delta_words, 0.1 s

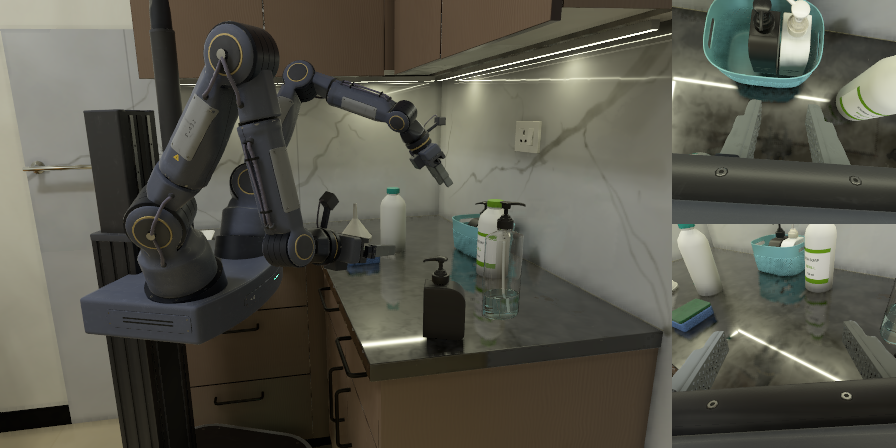R 59 253 894, 65 21 73, 75 0 -66, 101. L 303 175 1271, 56 81 14, 23 1 -97, 39. Base. Camera 411, -1 22 97, 100 3 0

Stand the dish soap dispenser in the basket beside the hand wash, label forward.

R right 0 tipaway 0 L left 40 up 15 near 5 tipaway 0 B500500500
